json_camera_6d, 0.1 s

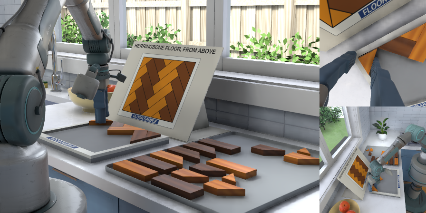R -188 40 1530, 2 97 25, -5 26 -97, 43. Base. Camera 379, -1 -98 -20
{"arm": {"position": [-0.188, 0.040, 1.530], "rotation": [0.999, -0.003, -0.053, -0.051, 0.255, -0.965], "gripper": 0.043}, "base": [0.000, 0.000, 0.000]}

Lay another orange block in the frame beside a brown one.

{"arm": {"position": [-0.187, 0.039, 1.532], "rotation": [0.999, 0.001, -0.053, -0.052, 0.251, -0.967], "gripper": 0.043}, "base": [0.000, 0.000, 0.000]}
